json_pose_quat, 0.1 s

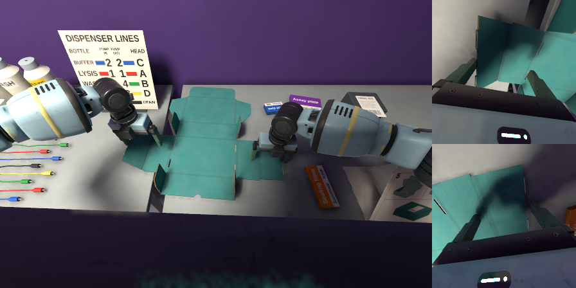R 484 -179 15, -1 0 -100, -5 -100 0, 109. L 502 270 67, -1 -7 -100, -5 -100 7, 110. Base. Head 2 56. Camera 145 2 591, 56 2 -83, 4 -100 0
{"right": {"position": [0.484, -0.179, 0.015], "rotation": [0.001, -1.000, 0.027, 0.004], "gripper": 0.109}, "left": {"position": [0.502, 0.270, 0.067], "rotation": [0.033, 0.999, -0.024, -0.005], "gripper": 0.110}, "base": [0.000, 0.000, 0.000], "head": [0.036, 0.972]}

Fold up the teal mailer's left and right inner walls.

{"right": {"position": [0.484, -0.178, 0.007], "rotation": [-0.011, -0.999, 0.030, 0.005], "gripper": 0.110}, "left": {"position": [0.503, 0.268, 0.074], "rotation": [0.112, 0.993, -0.024, -0.009]}}
